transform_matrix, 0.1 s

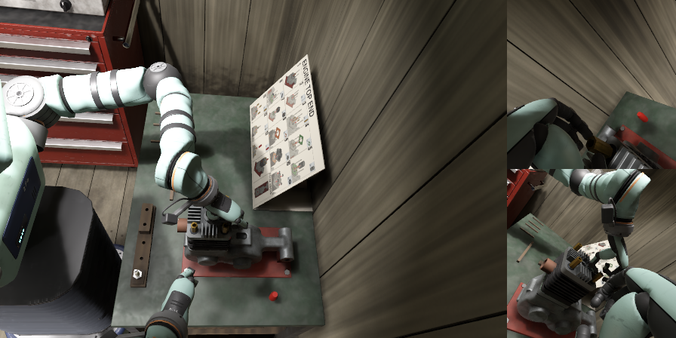R 476 -184 1082, 7 20 -98, 36 91 21, 14, tips 14 20 91, 14 58 92, 6 36 62. L 556 -29 1046, 4 -2 -100, -97 22 -4, 11, tips 14 -23 90, 14 -56 92, 6 -36 62. Base. Camera 512 -331 1797, 12 51 -85, 99 -2 13
right matrix: -0.928 0.364 0.075 0.476 0.372 0.907 0.196 -0.184 0.004 0.210 -0.978 1.082; gripper: 0.014; thumb: 0.014 0.020 0.091; index: 0.014 0.058 0.092; middle: 0.006 0.036 0.062
left matrix: -0.219 -0.975 0.042 0.556 -0.976 0.218 -0.017 -0.029 0.008 -0.044 -0.999 1.046; gripper: 0.011; thumb: 0.014 -0.023 0.090; index: 0.014 -0.056 0.092; middle: 0.006 -0.036 0.062
base: 0.000 0.000 0.000

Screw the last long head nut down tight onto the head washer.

right matrix: -0.928 0.364 0.075 0.475 0.372 0.907 0.197 -0.185 0.004 0.211 -0.978 1.081
left matrix: 0.273 -0.961 0.046 0.554 -0.962 -0.273 0.018 -0.030 -0.005 -0.049 -0.999 1.046; gripper: 0.005; thumb: 0.015 -0.027 0.090; index: 0.015 -0.052 0.092
